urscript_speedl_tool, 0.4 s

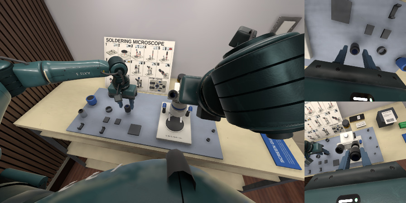R 118 208 219, 14 71 69, 98 0 -20, 30. L -126 423 380, 0 100 0, -98 0 18, 46. Base. Head 10 46. Camera 1345, 0 72 70, 100 0 0

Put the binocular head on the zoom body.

speedl(in_tool([0.001, 0.000, 0.006, 0.00, 0.00, 0.00]), a=5) # right
rq_move(255) # right
speedl(in_tool([0.000, 0.001, 0.001, 0.00, 0.00, 0.00]), a=5) # left
rq_move(149) # left
set_base([0.000, 0.000, 0.000])
set_head([0.00, 0.00])
